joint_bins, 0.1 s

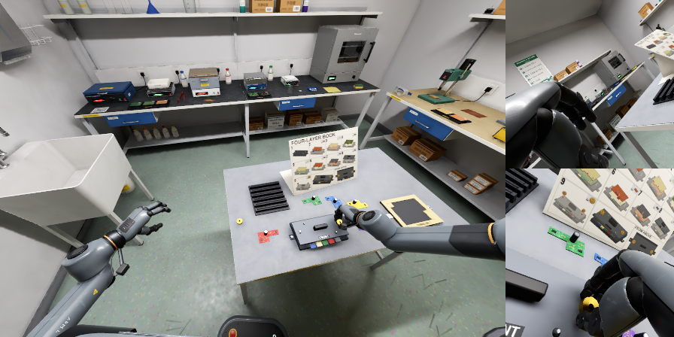R joints 62 77 -121 93 -22 -20 136, 514 -364 55, 1 1 -100, 100 -3 0, 17, tips 16 30 123, 25 62 125, 6 65 125, -14 42 56. L joints -35 42 2 102 -33 29 65, 438 361 172, 59 -27 -77, -69 32 -64, 46, tips 17 -15 123, 26 -78 125, 6 -78 125, -13 -40 67. Torso joints 843. Base. Head 3 45. Camera 131 4 751, 71 3 -70, 5 -100 0

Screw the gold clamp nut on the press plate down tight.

127 122 133 139 167 94 129 5 128 128 128 128 128 128 128 128 128 128 128 128 128 128 128 128 128 128 128 123 128 128 128 128 128 128 128 128 128 128 128 128 128 128 128 128 128 128
